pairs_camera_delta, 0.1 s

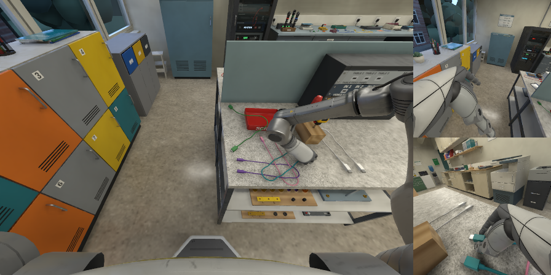R 466 82 647, 58 24 78, 49 66 -57, 9, tips 15 32 135, 17 67 135, 7 47 80, -11 43 71. L -421 -183 222, 56 28 78, 50 64 -58, 74, tips 9 10 133, 17 -112 134, 6 -47 80, -11 -43 72. Base. Head 0 48. Camera 1411, 0 -67 -74

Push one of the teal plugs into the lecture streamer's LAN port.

R: position x=+1 y=+3 z=+1 rotation rx=-0.6 ry=+0.1 rz=-0.1 grip=-9 thumb thumb_x=+1 thumb_y=+6 thumb_z=+0 index index_x=+0 index_y=-4 index_z=+0 middle middle_x=+0 middle_y=+0 middle_z=+0 ring ring_x=+0 ring_y=+0 ring_z=+0 | L: position x=+0 y=+0 z=+0 rotation rx=+0.0 ry=-0.1 rz=+0.1 grip=+1 thumb thumb_x=+0 thumb_y=+0 thumb_z=+0 index index_x=+0 index_y=+0 index_z=+1 middle middle_x=+0 middle_y=+0 middle_z=+0 ring ring_x=+0 ring_y=+0 ring_z=+0 | base forward=+0 left=+0 turn_left=+0.0 | head pan=+0.0 tilt=-0.2
